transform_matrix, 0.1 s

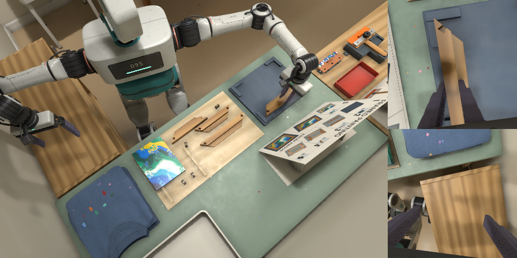R 310 -370 207, 0 0 -100, 0 -100 0, 128. L 358 606 49, 0 0 -100, -94 -35 0, 25. Base. Camera 764 84 1027, -37 6 -93, 29 95 -5
right matrix: 1.000 -0.002 0.001 0.310 -0.002 -1.000 0.001 -0.370 0.001 -0.001 -1.000 0.207; gripper: 0.128
left matrix: 0.351 -0.936 -0.002 0.358 -0.936 -0.351 0.004 0.606 -0.005 0.001 -1.000 0.049; gripper: 0.025
base: 0.000 0.000 0.000

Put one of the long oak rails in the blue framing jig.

right matrix: 1.000 -0.002 0.000 0.310 -0.002 -1.000 0.001 -0.370 0.000 -0.001 -1.000 0.206
left matrix: 0.348 -0.937 0.001 0.358 -0.937 -0.348 0.003 0.605 -0.002 -0.002 -1.000 0.042; gripper: 0.000
